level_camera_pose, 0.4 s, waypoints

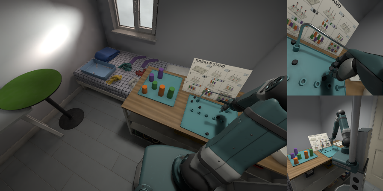R 567 649 371, -1 100 0, 75 0 67, 0, tips 15 38 124, 24 52 126, 6 54 125. Base. Camera 770, 0 79 61, 100 0 0
R642662343499600500575500567000t500500500i500500500m500500500 B500500500

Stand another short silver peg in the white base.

R667657335500600501584500555001t501509497i498495498m499495498
